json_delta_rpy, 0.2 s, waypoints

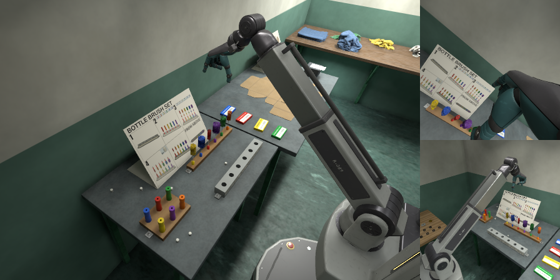R 740 -51 446, 0 0 -100, 100 0 0, 65, tips 15 -10 122, 16 103 119, 6 36 87, -9 31 78, -19 32 71. Base. Camera 285 690 874, 39 -64 -66, -82 -57 6

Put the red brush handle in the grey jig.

{"arm": {"position": {"x": 0.2, "y": 0.3, "z": 0.0}, "thumb": {"thumb_x": -0.1, "thumb_y": 0.3, "thumb_z": 0.1}, "index": {"index_x": 0.0, "index_y": 0.0, "index_z": -0.5}, "middle": {"middle_x": 0.6, "middle_y": 0.2, "middle_z": 0.1}, "ring": {"ring_x": -0.5, "ring_y": 0.5, "ring_z": 0.0}, "little": {"little_x": 0.7, "little_y": 0.1, "little_z": 0.0}}, "base": {"forward": -26.1, "left": 40.8, "turn_left": 0.0}}
